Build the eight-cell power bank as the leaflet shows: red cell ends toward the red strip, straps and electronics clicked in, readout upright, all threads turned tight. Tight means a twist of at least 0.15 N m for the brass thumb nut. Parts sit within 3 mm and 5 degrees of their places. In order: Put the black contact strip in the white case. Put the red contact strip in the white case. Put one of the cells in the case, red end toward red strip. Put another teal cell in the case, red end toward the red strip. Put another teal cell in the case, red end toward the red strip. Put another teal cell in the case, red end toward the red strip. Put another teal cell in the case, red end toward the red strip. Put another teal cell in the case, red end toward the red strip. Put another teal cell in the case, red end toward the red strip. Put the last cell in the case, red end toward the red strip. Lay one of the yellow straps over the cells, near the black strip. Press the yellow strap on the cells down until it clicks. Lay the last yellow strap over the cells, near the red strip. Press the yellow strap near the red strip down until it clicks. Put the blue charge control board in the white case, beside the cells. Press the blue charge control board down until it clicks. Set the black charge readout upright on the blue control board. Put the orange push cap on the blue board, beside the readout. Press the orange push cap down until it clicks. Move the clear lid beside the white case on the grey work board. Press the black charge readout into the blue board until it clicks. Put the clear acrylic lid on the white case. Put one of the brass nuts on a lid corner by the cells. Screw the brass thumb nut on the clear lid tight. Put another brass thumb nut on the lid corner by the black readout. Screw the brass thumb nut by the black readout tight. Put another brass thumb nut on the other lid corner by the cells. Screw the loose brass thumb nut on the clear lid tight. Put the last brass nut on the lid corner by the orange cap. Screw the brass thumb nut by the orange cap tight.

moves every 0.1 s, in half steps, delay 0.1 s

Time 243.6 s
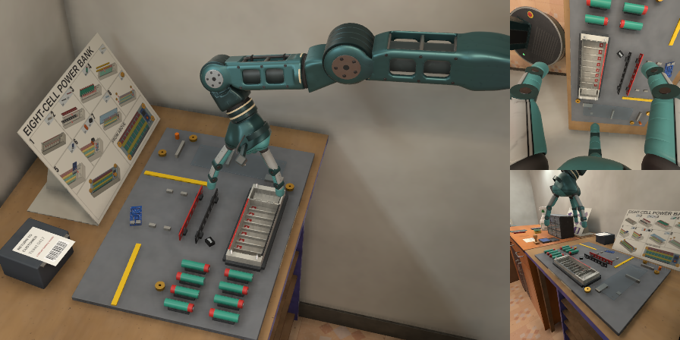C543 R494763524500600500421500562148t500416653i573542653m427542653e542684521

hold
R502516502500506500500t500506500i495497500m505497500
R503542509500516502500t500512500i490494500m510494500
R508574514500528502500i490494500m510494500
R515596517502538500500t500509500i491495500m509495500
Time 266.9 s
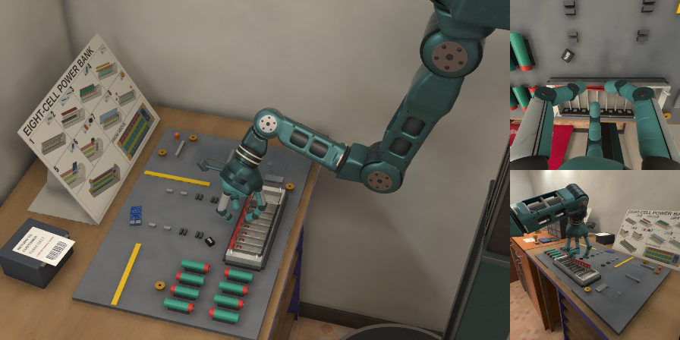C543 R487798529494600498572506569034t500475653i522513652m478513652e565756522

R487498496503500494500
hold
R504498501
hold
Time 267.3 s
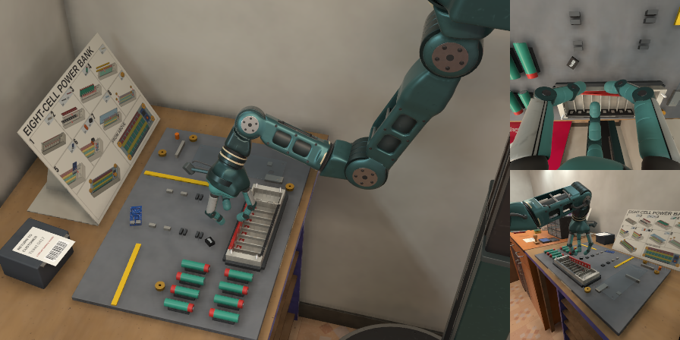C543 R483797528500600501572499569034t500475653i522513652m478513652e558754522

hold
hold
hold
hold
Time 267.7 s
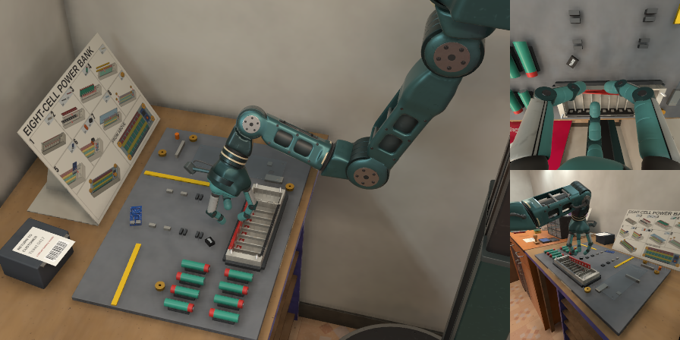C543 R483797528500600500572500569034t500475653i522513652m478513652e558754522

hold
R508500526500472500500t500503500i498499500m502499500
R511500553500440500500t500505500i496498500m504498500
R508500572498418500500t500505500
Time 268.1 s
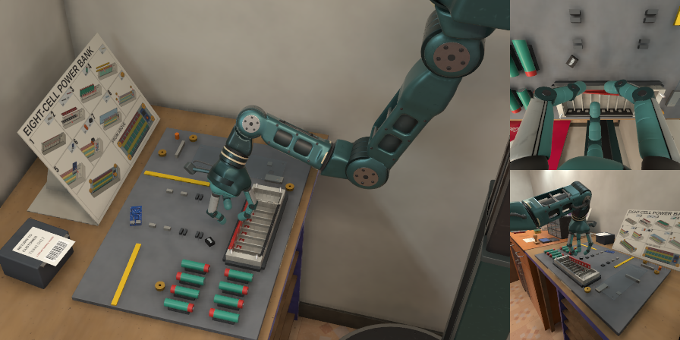C543 R484797529500600501567499574033t500475653i522513652m478512652e558753523

R497500577498412500500t500505500i496498500m504498500
R465500565500418500500t500505500i496498500m504498500
R435500546500430500500t500505500i496498500m504498500
R432498531502434500500t500505500i496498500m504498500
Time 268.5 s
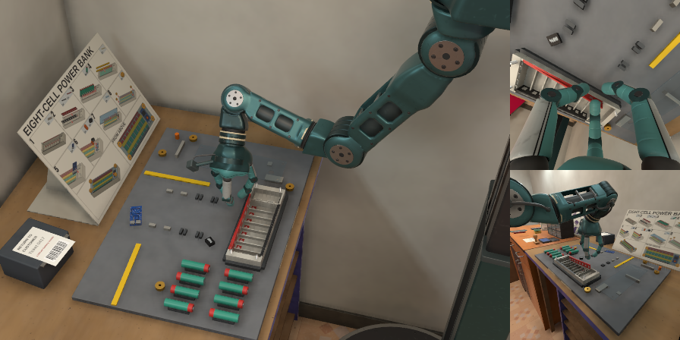C543 R483798544500600500515500599023t500482653i518510652m483510652e545746534

R449500524502434500500t500505500i496498500m504498500
R466500519500430500500t500505500i496498500m504498500
R489500514500420498500t500505500i496498500m504498500
R506500511500410498500t500505500i496498500m504497500
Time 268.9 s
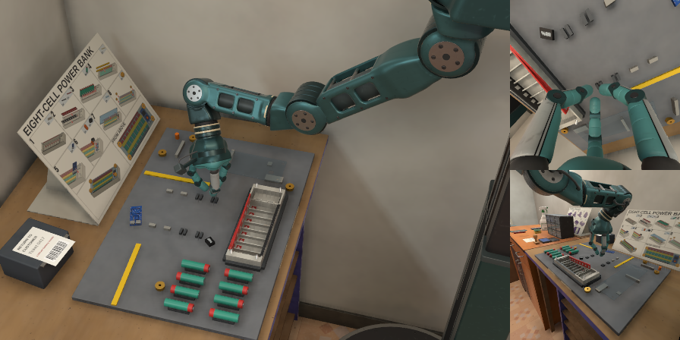C543 R471797550500600500467500594012t500488653i514508652m487508653e526728541

R514500511500404500500t500505500i496497500m504497500
R514498511498404500500t500505500i496497500m505497500
R512500510500404500500i495497500m505497500
R506500511500404500500i495497500m505497500
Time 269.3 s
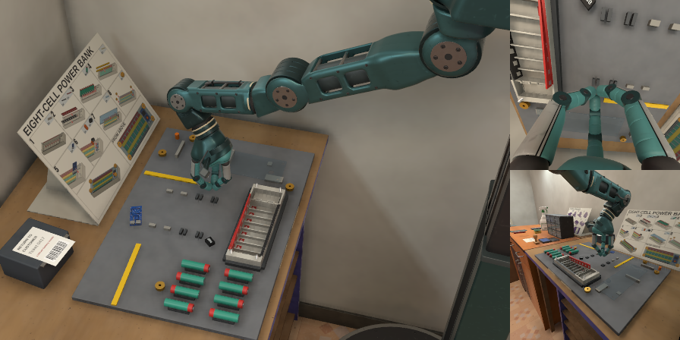C543 R473797553500600500416500554002t500493653i509505653m491505653e516715541

R504502515500404498500t500504498i497498498m504498498
R497498518500404500500t500506497i494497496m506496496
R497500516500404500500t500505497i495497497m506497496
R504502513502406500500t500506497i494497497m507496496
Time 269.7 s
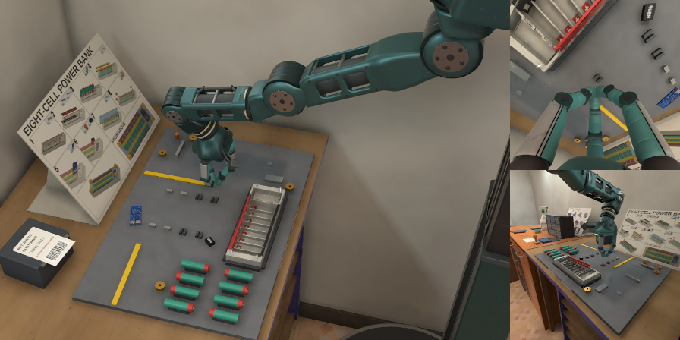C543 R473797556500600499401500487000t500494654i508505653m492504654e516717536

R519502505502416500500
R537502496502428500500
R553500489500436500500t500505497
R572498482500442500500m506497497
